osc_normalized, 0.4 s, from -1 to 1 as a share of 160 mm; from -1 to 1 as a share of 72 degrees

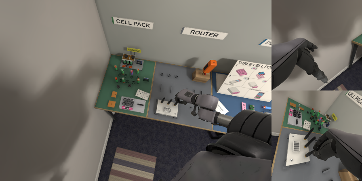R 199 -413 129, -1 1 -100, 100 6 -1, 2, tips 15 38 124, 21 56 125, 5 53 125, -12 42 56, -28 40 51. L 195 293 269, 22 -20 -96, -89 -45 -11, 96, tips 15 12 123, 26 -105 124, 5 -106 125, -16 -106 122, -40 -102 103. Base. Camera 202 -37 960, 27 -24 -93, -66 -75 0

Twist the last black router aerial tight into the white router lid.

[0.005, 0.001, -0.003, 0.002, -0.003, -0.630, 1.00, 0.006, -0.002, -0.001, -0.006, -0.005, -0.006, 0.000, 0.000, 0.000, -0.001, 0.006, -0.006, 0.000, 0.000, 0.000, 0.000, 0.000, 0.000, 0.000, 0.000, 0.000, -1.00, 0.000, 0.000, 0.000, 0.000, 0.000, 0.000, 0.000, 0.000, 0.000, 0.000, 0.000, 0.000, 0.000, 0.000, 0.000, 0.000, 0.000, 0.000]
